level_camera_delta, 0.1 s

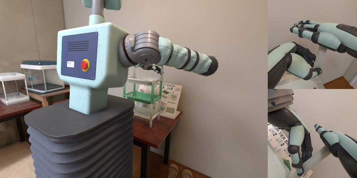R 215 97 1002, 15 87 46, 25 -49 84, 24, tips 47 87 63, 22 118 84, 4 129 85. L 208 115 982, 67 55 -50, -61 3 -79, 11, tips 14 -25 104, 20 -50 105, 5 -49 105. Base. Camera 1109, 0 24 97, 100 -2 0

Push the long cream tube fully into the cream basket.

R498513503501500500501t500500499i500503496 L502502502500500500489t501487496i498508497m499504498 B500500500
